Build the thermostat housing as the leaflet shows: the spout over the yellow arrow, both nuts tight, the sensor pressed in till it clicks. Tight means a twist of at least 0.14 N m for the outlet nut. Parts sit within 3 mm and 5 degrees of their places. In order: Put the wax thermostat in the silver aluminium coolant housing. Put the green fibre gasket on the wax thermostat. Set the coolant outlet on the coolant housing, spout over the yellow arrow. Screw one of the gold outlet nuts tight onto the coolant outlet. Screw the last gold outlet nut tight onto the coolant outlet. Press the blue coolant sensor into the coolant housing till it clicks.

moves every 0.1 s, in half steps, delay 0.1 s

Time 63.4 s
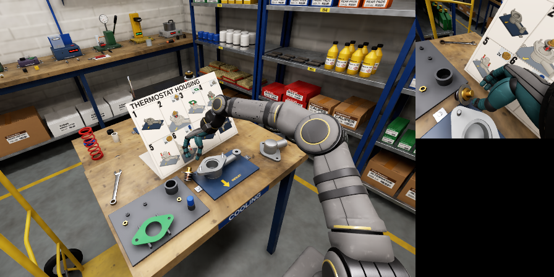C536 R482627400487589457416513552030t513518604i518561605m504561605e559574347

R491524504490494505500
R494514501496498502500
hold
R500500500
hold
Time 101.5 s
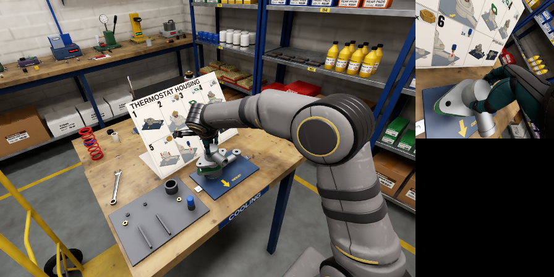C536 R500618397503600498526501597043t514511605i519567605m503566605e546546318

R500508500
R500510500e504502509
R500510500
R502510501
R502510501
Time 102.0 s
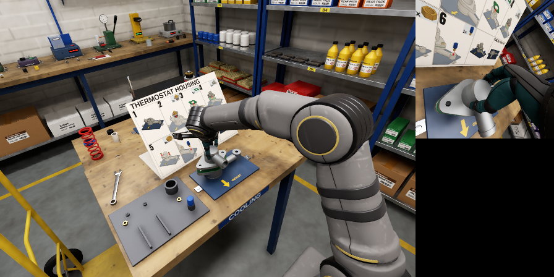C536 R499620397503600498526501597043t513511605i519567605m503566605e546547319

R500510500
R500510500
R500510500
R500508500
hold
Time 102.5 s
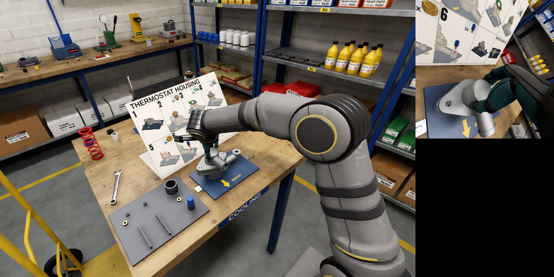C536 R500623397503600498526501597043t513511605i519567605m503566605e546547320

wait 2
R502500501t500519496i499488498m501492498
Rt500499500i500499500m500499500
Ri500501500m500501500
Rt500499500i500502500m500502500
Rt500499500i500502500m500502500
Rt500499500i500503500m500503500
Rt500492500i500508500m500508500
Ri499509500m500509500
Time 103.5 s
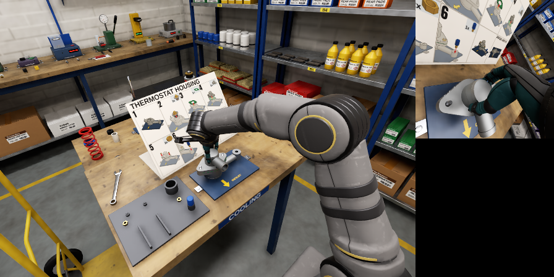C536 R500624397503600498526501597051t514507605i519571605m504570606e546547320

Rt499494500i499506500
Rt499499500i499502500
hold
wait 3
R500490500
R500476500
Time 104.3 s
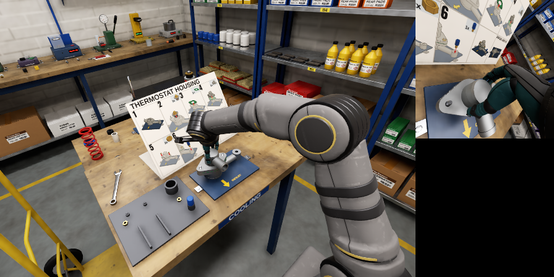C536 R500624397503600498526501597065t513501605i518578605m504578606e546547320

R498458499500498500500
R495446497500496500500
R482446487500488500500
R461454471500478500500
R452468463500472500500
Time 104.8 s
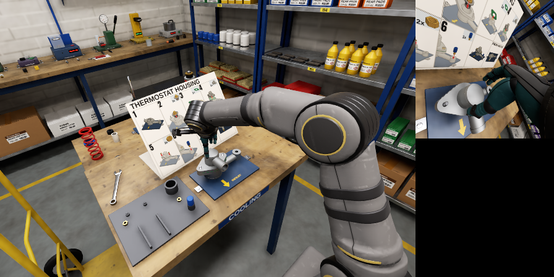C536 R498615396503600499522501598065t513501605i518578605m504578606e547546318

R455480466500474500500
R471488478500482500500
R486494489
hold
hold
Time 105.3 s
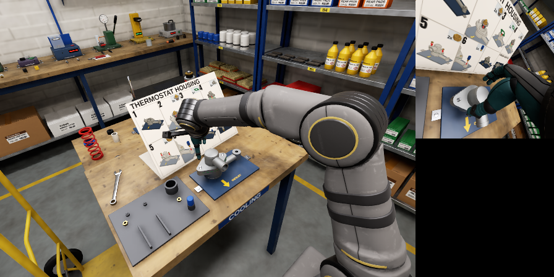C536 R491611390503600499508501600065t513501605i518578605m504578606e547544314

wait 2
Rm500499500
Rt500498500i499503500m500487497
Rt500493500i497507500m500470485
Rt500490499i496509499m501464469
Rt500492498i496507498m502473462
Rt500495499
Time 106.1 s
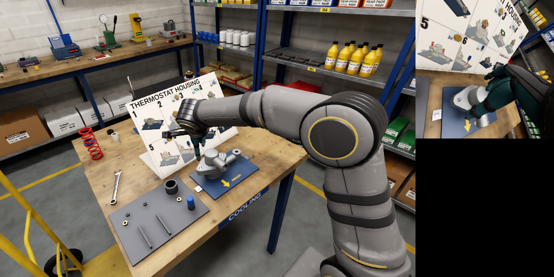C536 R491611390503600499508501600060t513494605i515586605m504549590e547544314

hold
Rm500500496
Rm500500498
Rm500500499
hold
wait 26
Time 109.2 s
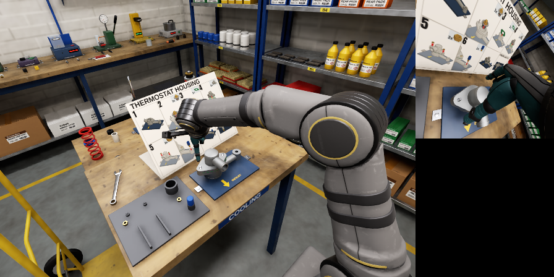C536 R491611390503600499508501600060t513489603i513588604m505537562e547544314

R489502491t500509500i500494501
R475504480t500513496i500489495
R445510459499496502500t500515490i500488491
R419516441499492502500t500513488i500491488
R396524422499482502500t501512491i501492490
R383530411502474501500t501511495i501490494
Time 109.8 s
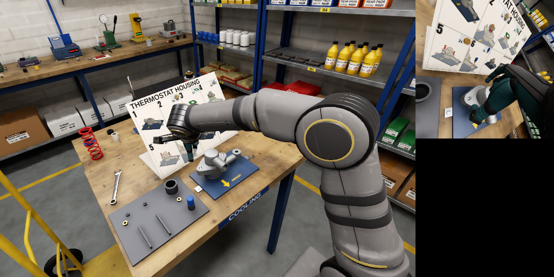C536 R483613385502600499506501600035t513506595i513572597m505537562e545544314

R376536405501464503500t501509498i501490497e458520507
R374540403501458503500i500494499
R376546405499452502500i500495500
R377552406501448503500t500500499i501495500
R384558410500446504500t500499500
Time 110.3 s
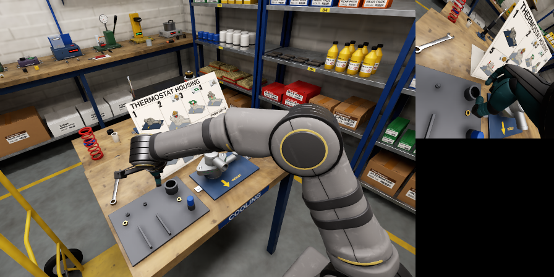C536 R457620365502600500481501598017t514519591i514560591m505537562e535549316

R392562417500448504500t500502500i500498500
R413566432500458504500t500503500
R433564449501470503500t500501499i500498499
R459554468499482502500t500504499i501495498m500500498
R477540484t500500501i500499500m499500500
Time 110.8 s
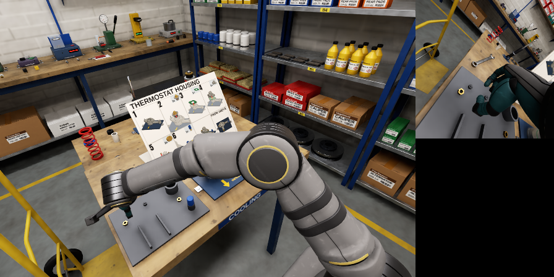C536 R436633349500600500450500586013t514520590i514557591m505537562e524557317

Rt500503500i500498500m500500499
Rt500500501i499503501m500500501
hold
R503500502t500499500
Re501502506
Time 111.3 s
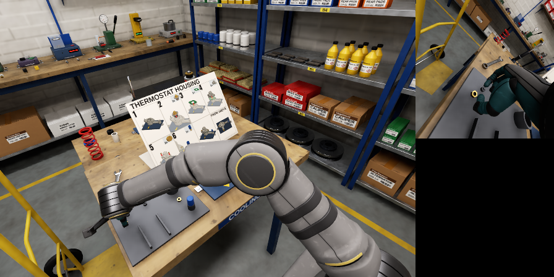C536 R433639346500600500446500584011t514522591i514556591m505536562e521560317

hold
hold
R500498500
hold
hold
R499516502
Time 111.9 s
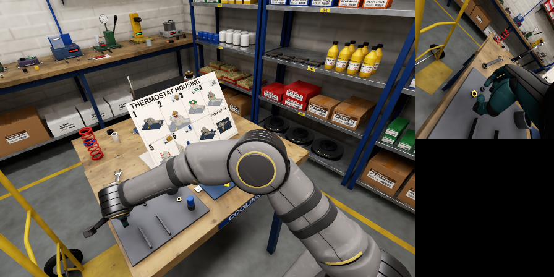C536 R433639346500600500446500584012t514522590i514557591m505536562e521560318

R498532503502498501500
R500542504
R500538504
R501528503
R501518503
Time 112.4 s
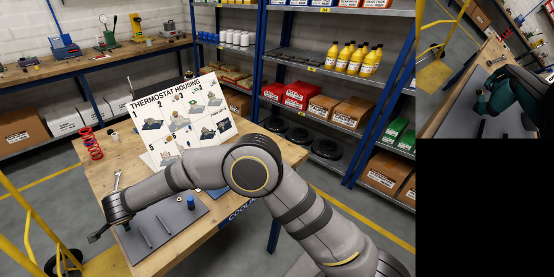C536 R432645347500600500446499584012t514522590i514557591m505536562e519562318

hold
R502502501
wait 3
R502500501
Rt501505500i501495500
hold
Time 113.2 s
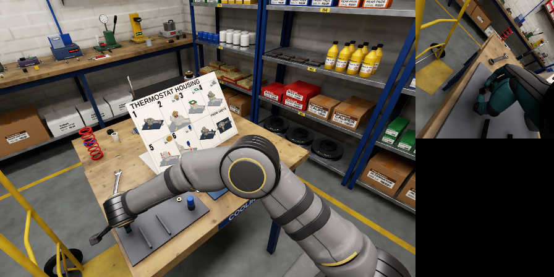C536 R433647347500600500446499584012t514522590i514557591m505536562e518563318

Ri501495500
R500500500t500502500i500495500
Ri500495500
Rt500501500i500495500
Rt500499499i500499499
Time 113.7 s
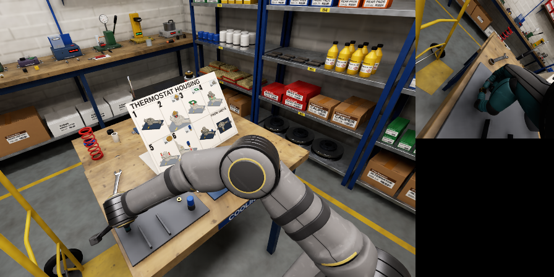C536 R432647347500600501446499584004t515526591i515549592m505536562e518563318

R502502501t500502498i500498498m500500498
Rm500500497
Rt501504499i501497499
Rm500500497
hold
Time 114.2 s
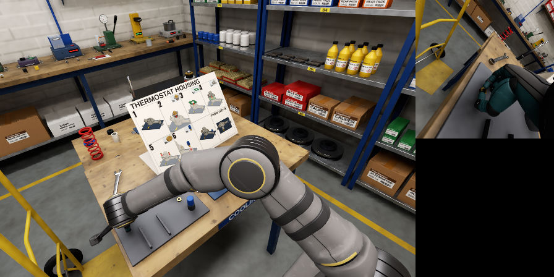C536 R432647347500600501446499584003t515527590i516549591m505537559e518563318

Ri500497499m500500497
hold
R502498501
R502492501t500504499m500500498
R503484502
R509468508
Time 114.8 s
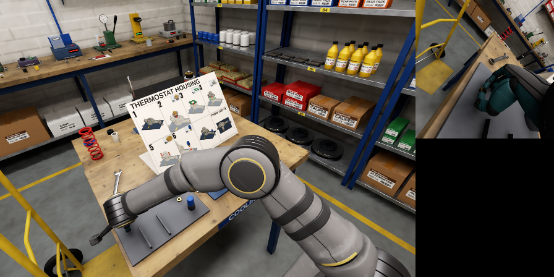C536 R433647347500600500446499584003t515527590i515549591m505537556e518563318

R522452518500498500500
R548438537500492500500
R571428556500486500500
R591426570500480500500
R602426579499478502500
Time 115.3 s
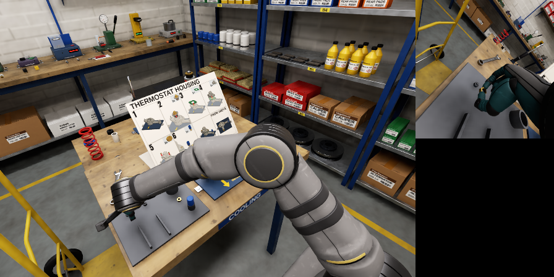C536 R439637352499600501443499582003t515527590i515549591m505537555e526556319

R607432582499476502500
R610436584499474502500e605468513
R612442585500472500500e605482520
R612448588500472500500e605494527
R614452589500472500500e607508533
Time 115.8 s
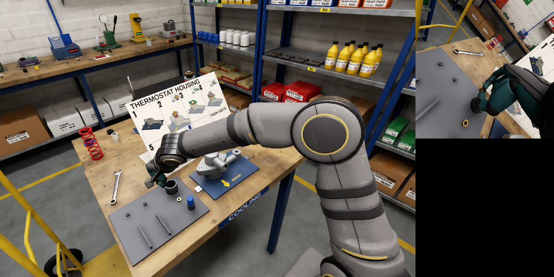C536 R461623368498600500429498570003t515527590i515549591m505537555e548547320

R614458589499472502500
R616464590499472502500
R618472591499472502500
R621484593500472500500
R619500592500474500500
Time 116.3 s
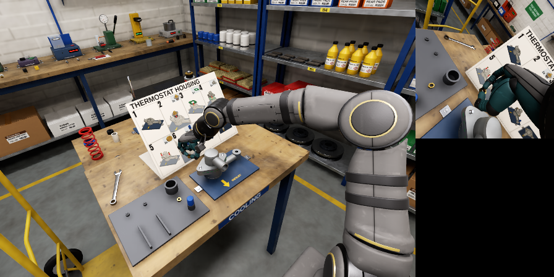C536 R485615387497600500416498555003t515527590i515549591m505537555e570551328

R611524587500476500500
R598550577500482500500e555574544
R571570556500488500500
R545576534
R521564515
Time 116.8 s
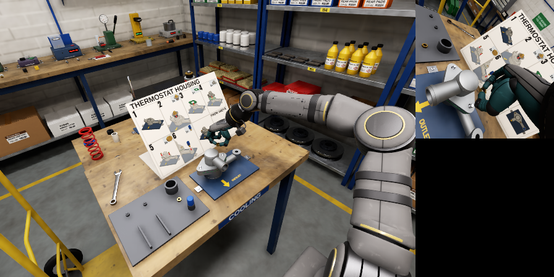C536 R507620404497600500409497541003t515527590i515549591m505537555e584566337

R507546507
R501526503
hold
hold
R500500500
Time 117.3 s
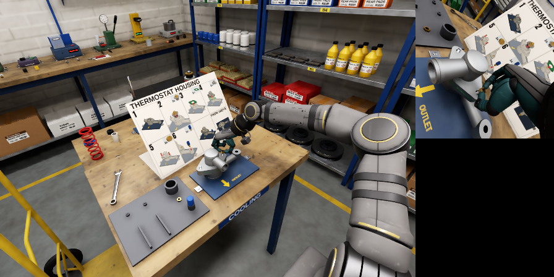C536 R510630406497600500408497540003t515527590i515549591m505537555e586570339

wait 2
R500500500500498500500
R498500499503496499500
R497504501
R497506501
R500508500
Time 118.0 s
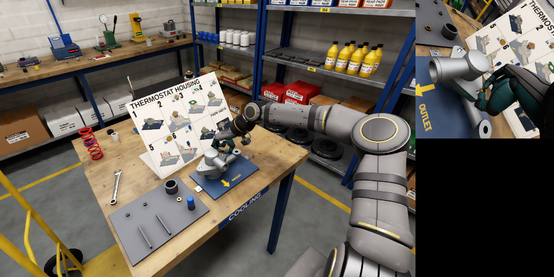C536 R510630406497600501408497539003t515527590i515549591m505537555e586570339

R500508500
hold
R500504500
hold
hold
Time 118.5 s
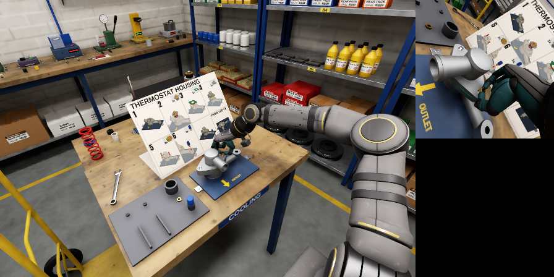C536 R510632406497600501408497538003t515527590i515549592m505537555e586571340

Ri501495498m500501499
Rt500502499i500497499m500501500
R500500500500510500500t500501500i500499500m500500501
R500502500500520500500t500499500i500501500m500499501
R500502500498532499500t500499500i500502500m500499500
R500502500498538499500t500498500i500502500
R497502498499542497500t500498500
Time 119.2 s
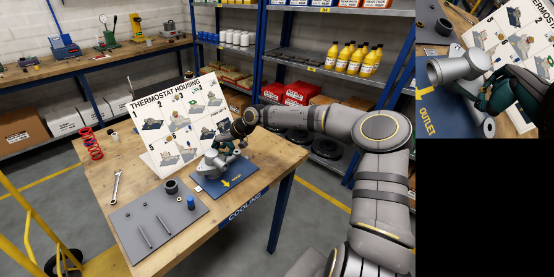C536 R510632406498600501413498549005t515526590i515551592m505536555e585567338

R495502492499542497500
R505502484499538497500i500502500m500500501
R516502482498532499500
R530502497498522499500t500501500m500500504
R533502515i500499499
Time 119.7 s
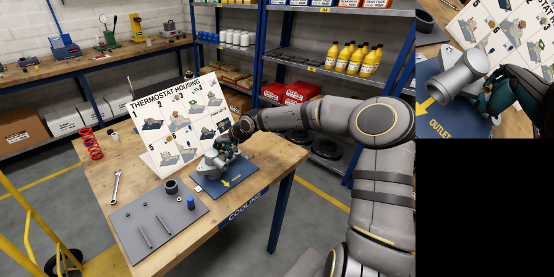C536 R510632404499600500430499571009t515524590i515556593m505536555e577556332

R509502531
R477502530i500494498
R447500510i500496499
R448500485i500499500m500500502
R487500468e498484485
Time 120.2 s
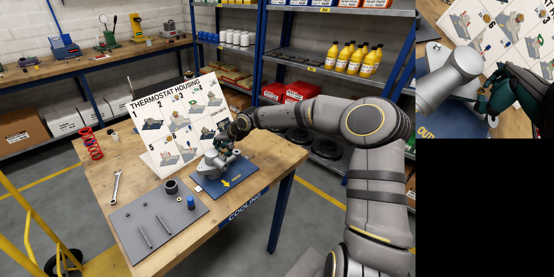C536 R509633408500600500432500574009t512522591i515552591m505536559e574557333

R518500467t505504499m500500502e523482474
R547502492t504504498i500501500e538496484
R551500517
R515502533t499500500
R479502534i500495499
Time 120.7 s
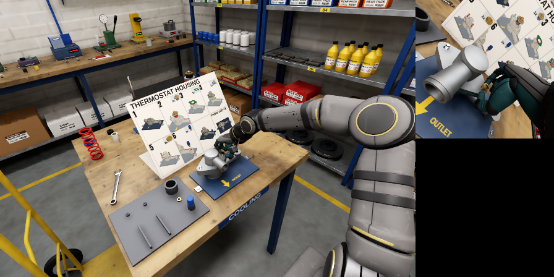C536 R513633405500600500432500573008t516526590i515557592m505536561e577555331

R448500508i500496499
R448500485i500499500m500500501
R485498467t502502500
R518500467
R545502492t506504498
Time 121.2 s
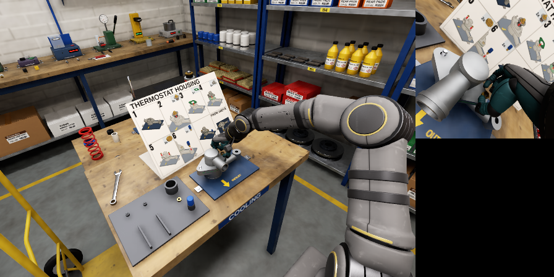C536 R508633405499600500432500573008t513524591i515553591m505536561e574556333

R551500517t502502499
R515502533t500501500
R478502531t499500500
R446500507i500497499
R448500485i500499500
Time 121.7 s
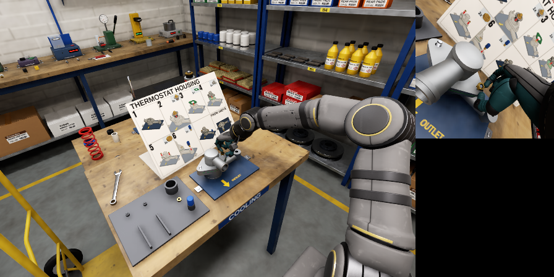C536 R511633408500600500432500573006t515526590i515553591m505536562e576557333

R485498467
R518500467i500501500
R546502493t504504498
R551500517t501501499e536512499
R515500533e511522521
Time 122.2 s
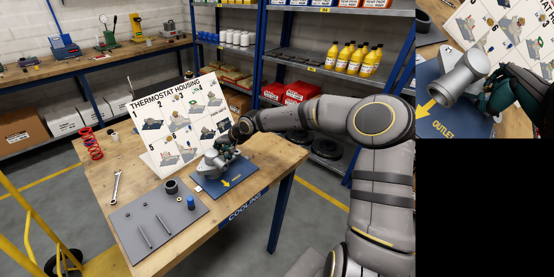C536 R511633404499600500432499573008t515526590i515557592m505536562e575554330

R478502531t499499501i500495499e485522528
R448500508i500497500e465508518
R448500485e467492501
R487498468e493480481
R518502467t505504499e518480474
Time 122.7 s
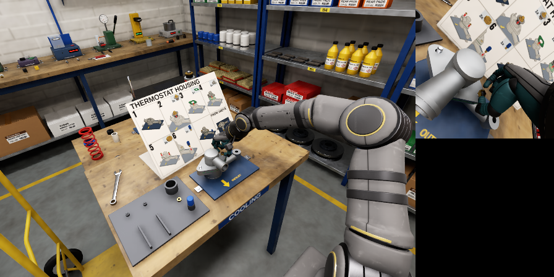C536 R508633407500600500432500573010t510522592i515553592m505536562e574557333

R547502492t505505498
R551500517t502502499
R515500533
R480502532t499499500i500495498m500500501
R448502508i500497499
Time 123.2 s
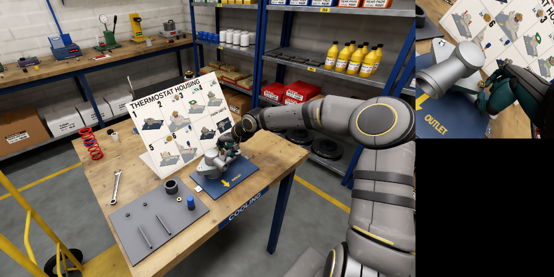C536 R513633407500600500432500573006t516526590i515554592m505536562e578556331

R448500485
R485500467i500500501
R517500468t504504499i500501500
R546502493t503504499
R551500517t501501500
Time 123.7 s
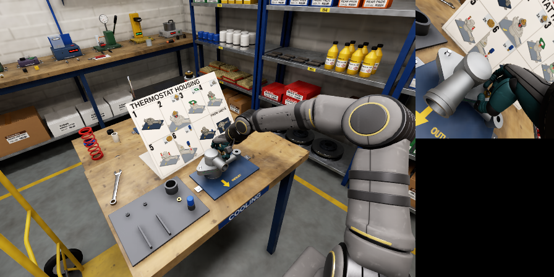C536 R509633404500600500432500573007t514525591i515553592m505536562e574555331

R515500533
R478502531i500495499
R448500508
R448500485
R485500467
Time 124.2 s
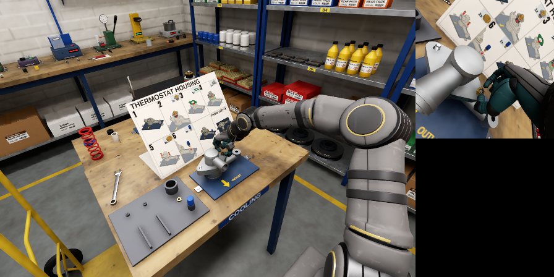C536 R509633408500600500432500573010t512522591i515553592m505536563e575557334

R518502467t505505498
R549502493e538496484
R551500517t501502499e538512500
R515500533t499500500
R478502531t499499501
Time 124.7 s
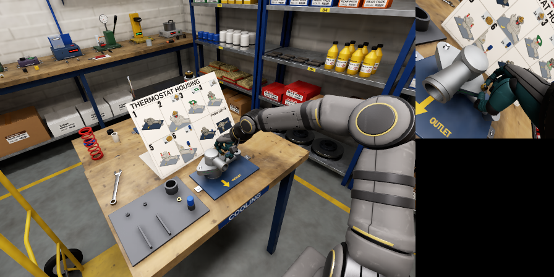C536 R513633405500600500432500573007t515527590i514557592m505536563e577555331

R448500508i500497499
R448500485i500499500
R487500468
R518502467t505504498
R545502492t505504498
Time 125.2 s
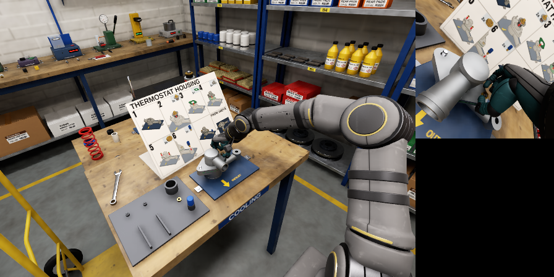C536 R508633405499600500432500573008t513524592i515553592m505536563e574556333

R549500516
R515500533t501500500i500499500
R480502532t499500500
R448500508t499499500i500497499
R447500486
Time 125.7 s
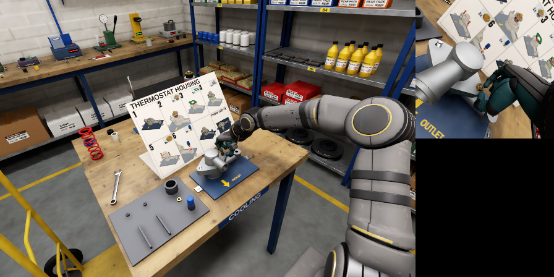C536 R511633408500600500432500573006t515526590i515554592m505536563e576557333

R477498476t501502500i500500499
R498500480t505504499
R513502494i500501500
hold
Rt500500499
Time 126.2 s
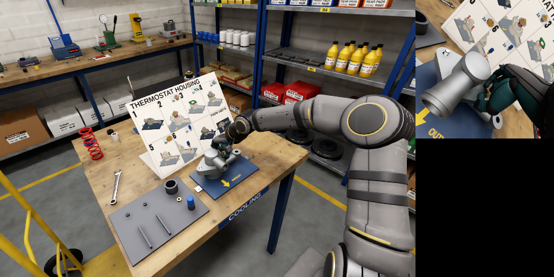C536 R508633405500600500432500573006t515526591i515553591m505536563e574555332

Rt499500500
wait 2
R511498490
R523498486501500498500
R534498498
R537500520i500498500e527514505
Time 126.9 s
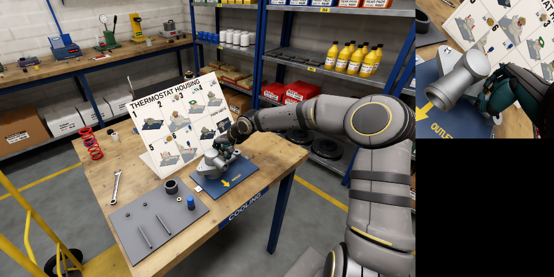C536 R510633404500600500432500573007t514526591i515555592m505536563e575554330

R513502536
R477502533i500492498
R447500510
R449500483i500499500
R487498468i500501500
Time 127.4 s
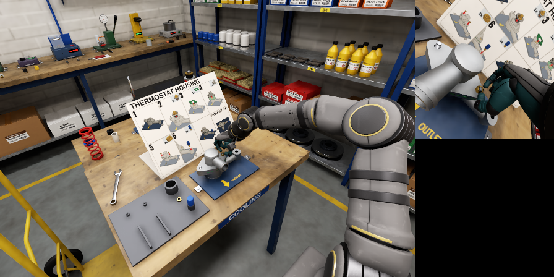C536 R511633408500600500432500573006t514526591i515553592m505536563e575557334

R520500468t505505498
R549502493
R552500515t501501499
R517502534
R478502531i500494498
